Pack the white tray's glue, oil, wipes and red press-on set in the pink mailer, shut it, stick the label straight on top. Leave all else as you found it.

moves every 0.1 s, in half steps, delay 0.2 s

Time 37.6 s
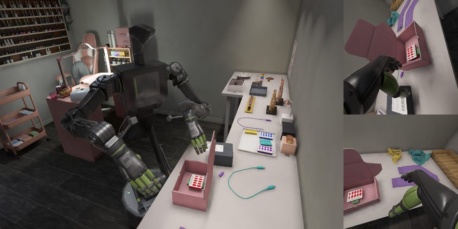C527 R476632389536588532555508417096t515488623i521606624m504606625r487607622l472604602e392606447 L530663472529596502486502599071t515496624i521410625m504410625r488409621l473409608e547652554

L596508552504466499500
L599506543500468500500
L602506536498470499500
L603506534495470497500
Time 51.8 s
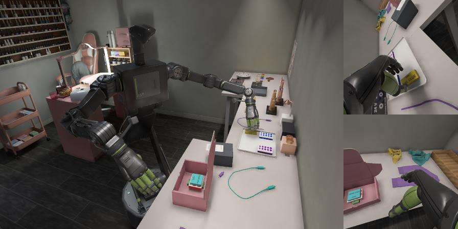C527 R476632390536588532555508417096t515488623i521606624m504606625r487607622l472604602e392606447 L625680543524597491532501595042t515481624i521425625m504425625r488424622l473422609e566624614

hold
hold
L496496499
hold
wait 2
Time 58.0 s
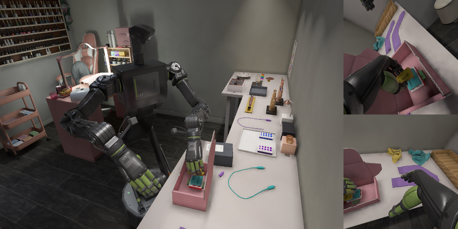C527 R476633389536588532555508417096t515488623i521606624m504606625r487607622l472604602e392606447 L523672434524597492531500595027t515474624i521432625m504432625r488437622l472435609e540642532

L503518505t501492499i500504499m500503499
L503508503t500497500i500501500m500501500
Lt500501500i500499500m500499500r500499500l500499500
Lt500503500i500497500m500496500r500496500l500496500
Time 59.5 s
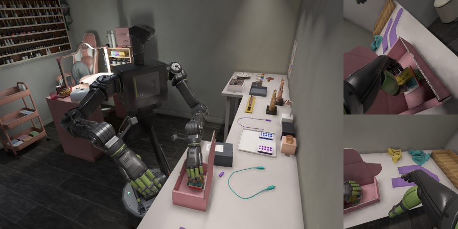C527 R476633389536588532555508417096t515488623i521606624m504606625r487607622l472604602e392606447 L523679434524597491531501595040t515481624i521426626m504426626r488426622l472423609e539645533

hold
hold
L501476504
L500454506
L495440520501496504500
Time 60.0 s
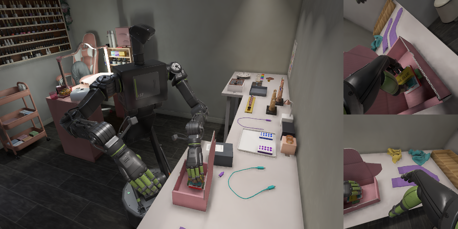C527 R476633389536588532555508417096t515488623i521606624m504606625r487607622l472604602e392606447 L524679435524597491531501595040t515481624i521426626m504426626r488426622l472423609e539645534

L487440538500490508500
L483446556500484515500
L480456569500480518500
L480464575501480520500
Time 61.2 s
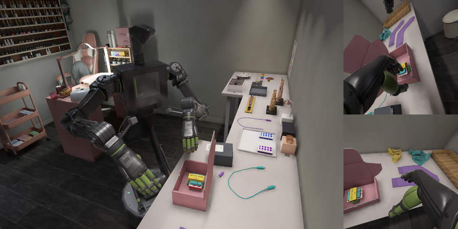C527 R476633389536588532555508417096t515488623i521606624m504606625r487607622l472604602e392606447 L515658462503600495507505600040t515481624i521426626m504426626r488426622l472423609e543651547

B500496503
B501490509
B501483516
L496498499 B501476522
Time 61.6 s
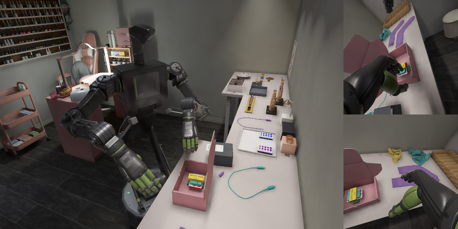C527 R476632389536588532555508417096t515488623i521606624m504606625r487607622l472604602e392606446 L515658462503600495506505600040t515481624i521426626m504426626r488426622l472423609e543651547

B502469528
B503463534
B504458539
B504453543
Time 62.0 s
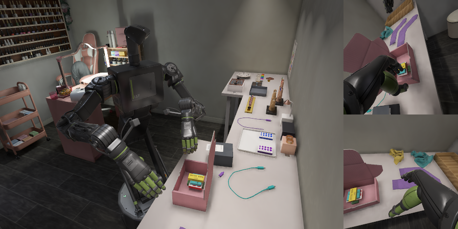C527 R479632386534588534561508421096t515488623i521606624m504606625r487607622l472604602e392606437 L514658461503600495500505600040t515481624i521426626m504426626r488426622l472423609e535651547

B504449546
B505446550
B506443553
B506441554
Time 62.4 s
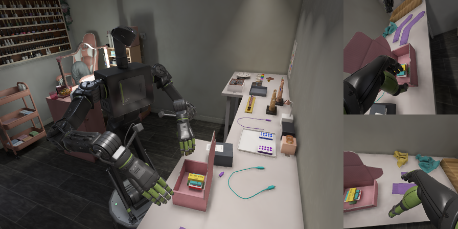C527 R485633378529588539570508429096t515488623i521606624m504606625r487607622l472604602e392606418 L510658457504600496487505599040t515481624i521426626m504426626r488426622l472423609e520651546

L500498500 B505440555
B505440555
B506441554
B506442553
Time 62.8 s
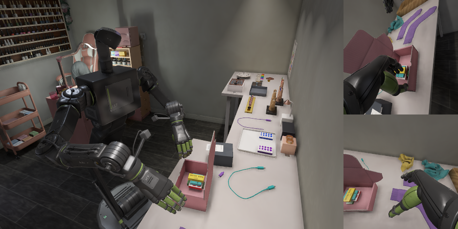C527 R494633370522588543581508442096t515488623i521606624m504606625r487607622l472604602e396606394 L505658452504600496471505595040t515481624i521426626m504426626r488426622l472423609e501651541

B505445551
B505448548
B504452544
B503457540
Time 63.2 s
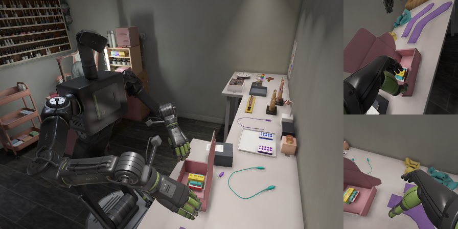C527 R505633364515588546590508456096t515488623i521606624m504606625r487607622l472604602e404606371 L502658446505600497455505589040t515481624i521426626m504426626r488426622l472423609e483651534

B503462535
B503467530
B502474524
B501481518
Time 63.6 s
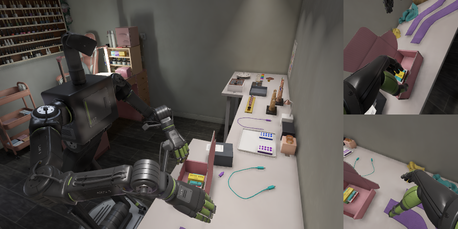C527 R513633361509588548594508468096t515488623i521606624m504606625r487607622l472604602e413606355 L500658442505600498444505583040t515481624i521426626m504426626r488426622l472423609e470651527

B501487512
hold
hold
hold
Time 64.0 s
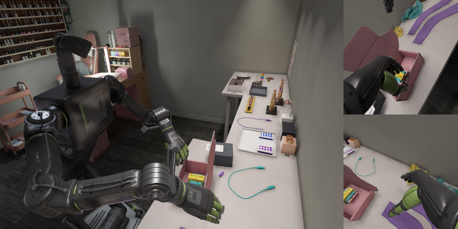C527 R518633359506588548596508474096t515488623i521606624m504606625r487607622l472604602e417606348 L500658440506600498440505579040t515481624i521426626m504426626r488426622l472423609e465651523

hold
hold
hold
hold
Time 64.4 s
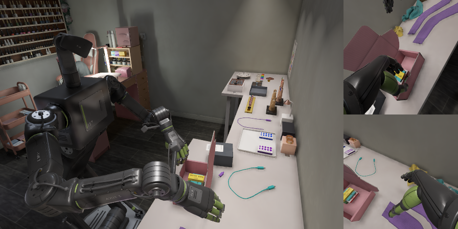C527 R518632360506588548596508474096t515488623i521606624m504606625r487607622l472604602e417606348 L500658441505600498439505579040t515481624i521426626m504426626r488426622l472423609e465651522

hold
hold
Li500499500
Lt500506501i500492501m500496500r500503499l500501500
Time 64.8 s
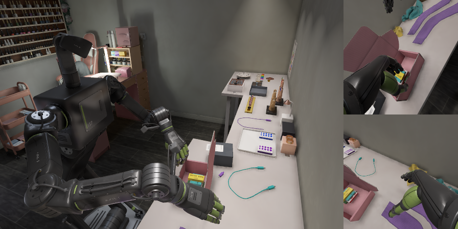C527 R518633359506588548596508474096t515488623i521606624m504606625r487607622l472604602e417606348 L500658440505600498439505579040t515481624i521426626m504426626r488426622l472423609e465651522

Lt499516501i501481501m501487501r500518490l502512498
Lt500526500i502477500m502476501r501532471l505529486
Lt500526498i502479499m502473500r502530454l507537464
Lm502480498r502517459l505526457
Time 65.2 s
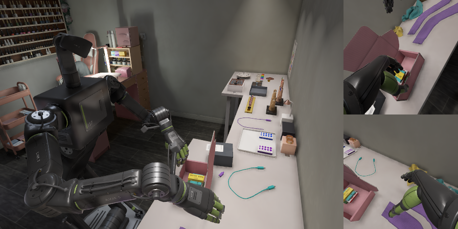C527 R518633359506588548596508474096t515488623i521606624m504606625r487607622l472604602e417606348 L500658440505600498439505579052t515486625i521418627m504421626r488431619l472426609e465651522

Li501492498m501490498r501504476l502509468
Ll500500486
Lm500499500r500500498l501500496
Lr500500498l500500498
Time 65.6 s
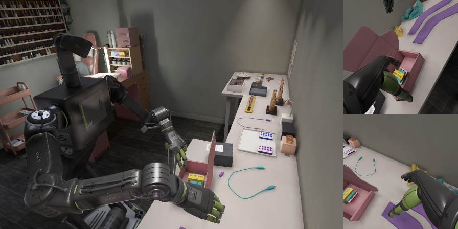C527 R518633359506588548596508474096t515488623i521606624m504606625r487607622l472604602e417606348 L500658440505600498439505579096t515511623i523397625m506394625r490461571l479463566e465651522

Ri501500500r500495501 Lr500500498
Rm501500500r500472499l501485506 Ll500500498
Ri502500500m502500500r501440477l505454502 Lr500499499
Rr502441452l507436478 Lr500499499l500499499
Rr504464447l506451454 Ll500499499
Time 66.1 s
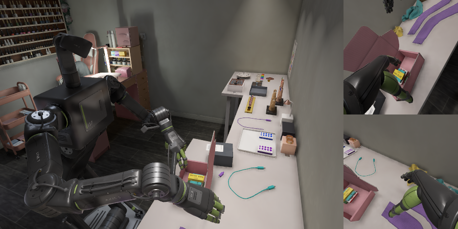C527 R518633359506588548596508474096t515488623i522605624m504606625r487598623l472602604e417606348 L500658440505600498439505579096t515512623i524395624m506393625r490461568l479462562e465651522

Rr502491466l504479458 Lr500499499
Rl501499479
Rr500501497l500502493
R499498504t500509501i501487501m500491500r500500499l501501496 L503494505498498500500t500491501i500513501m500510500
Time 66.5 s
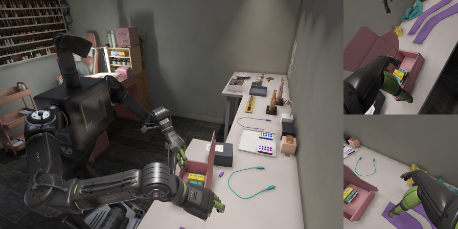C527 R518633359506588548596508474096t515488623i523606624m506606625r490540570l478537568e417606348 L500658440505600498439505579096t515512623i524395624m506393625r490460567l479461560e465651522

R499498513t500512501i501485501m500488500r500500499 L518484516495494505500t500489501i500516501m500512500
R501500520t500513501i500487500m500488500 L533472527494490508500t500487501m500512500
R502500524t500512500i500489500m500488500 L544466534490486511500t500488500i500511500m500512500
R502500526t500513500i500488500m500488500 L550462537489482513500t500488500i500512500m500512500
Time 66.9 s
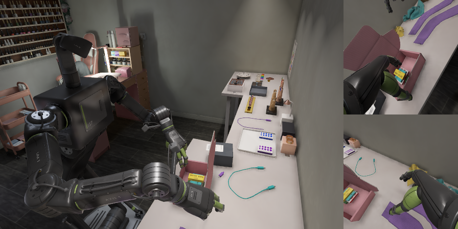C527 R518633360506588548596508474087t515495624i524594626m506599625r490540566l479539560e417606348 L502657441504600497438505578087t515505624i524406626m506401625r490460566l479461560e465651523

R501500531t500513500i500487500m500488500 L553460538489480513500t500487500i500512500m500512500
R504502532t500512500i500488500m500488500 L553458538488482511500t500488500i500512500m500512500
R504502532t500511500i500488500m501488500 L553460538488482511500t500489500i500512500m500512500
R506502533t500510500i500495500m501488500 L553462538489480513500t500490500i500505500m500512500
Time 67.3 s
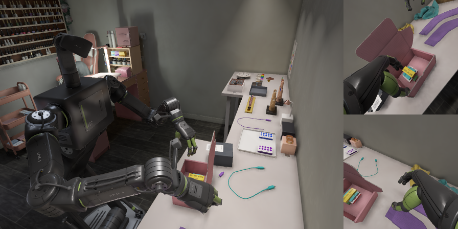C527 R519633366506588548596508474057t515510624i524580625m506584625r490540566l479539560e418607348 L512649448495599489428504569058t515491624i524420625m506416625r490460566l479461560e469647525

R509504535t500508500i500495500m500495500 L553462538489480513500t500491500i500505500m500505500
R511504534498502499500t500503500m500495500 L554464536489482513500t500497500m500505500
R510504533t500503500 L553468532488482511500t500497500
R510504531t500504499i500497499m500496499 L554474528488480511500t500496499i500503499m500504499r500500499l500500499
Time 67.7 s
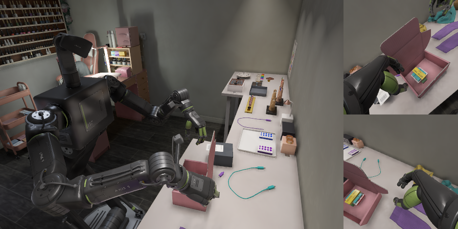C527 R521635373506588548596508474033t515522624i524570625m507571625r490540566l479539560e420608350 L524640456488597479418502558034t515478624i524429625m506429625r490460566l479461560e473642526

R507504529t500502500i500499500m500499500 L557484523489480513500t500498500i501500500m500501500
R504502524i500501500 L558494517489482513500i500499500
R503502522i500501500 L557504513488482511500
R504502517i500501500 L550510510490484509500r500500501
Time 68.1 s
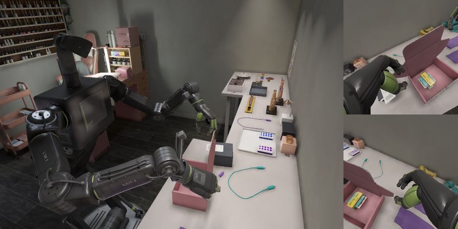C527 R524636379507588547596507473026t515526624i524567625m506568625r490540566l479539560e423609352 L537635461482593468411498545026t515474624i524433625m506432625r490460566l478461559e477636525

R502500516 L539510509493486506500
R500498510 L526508506495490505500
R500498506 L511502503
hold
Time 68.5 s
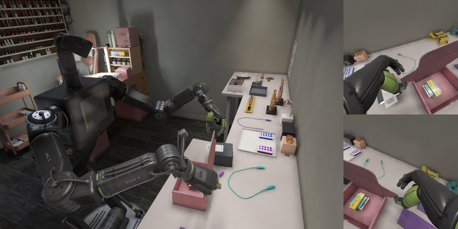C527 R525637383507588547596507473028t515526624i524568625m506568625r490540566l479539560e424609353 L549637463478589459406493535028t515475624i524431625m506432625r490460566l478461559e480633523

hold
hold
hold
hold
hold
